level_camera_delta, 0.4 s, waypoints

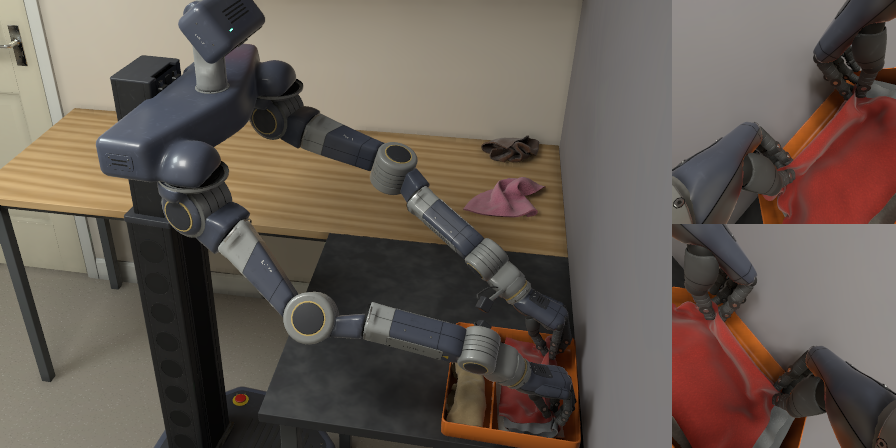R 396 1078 1029, 25 97 -2, 96 -24 12, 2, tips 15 35 126, 22 51 126, 4 53 126, -13 47 122, -28 49 110. L 431 1077 1190, 23 97 -9, -83 24 50, 0, tips 15 -36 125, 21 -51 126, 4 -52 125, -12 -47 121, -27 -49 109. Base. Camera 1129, -1 54 84, 100 1 0

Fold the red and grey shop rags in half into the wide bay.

R500503498500500500498t501515495i498492497m500494497r500500500l500500500 L502502502500500499500t501487496i499509497m500503499r500500500l500499500 B499500500
